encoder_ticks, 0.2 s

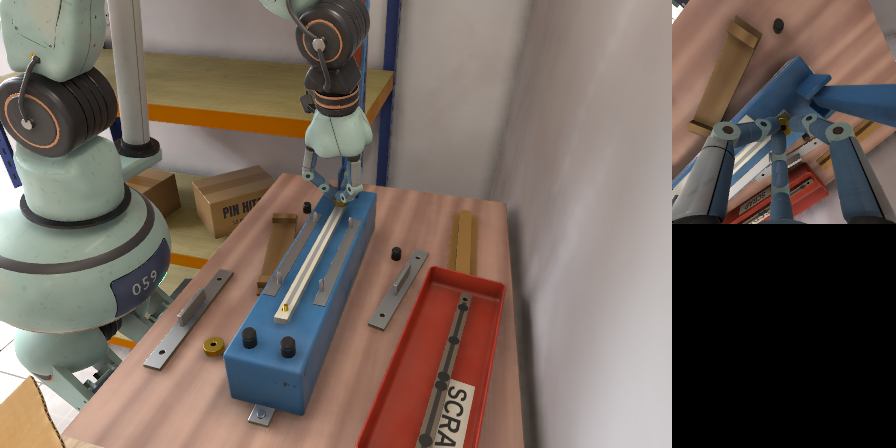R joints -9 7 119 14 44 -22, 371 108 109, -1 19 -98, 94 35 6, 10, tips 0 -13 144, 13 7 144, -10 -2 141. Torso joints 208. Base. Camera 570 -490 453, -28 79 -54, 94 33 1
1947,2131,3397,2205,2548,1798,10,0,-13,144,13,7,144,-10,-2,141,208,0,0,2048

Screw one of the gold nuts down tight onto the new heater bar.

1947,2136,3399,2204,2539,1513,37,0,-27,147,23,13,146,-24,13,147,208,0,0,2048
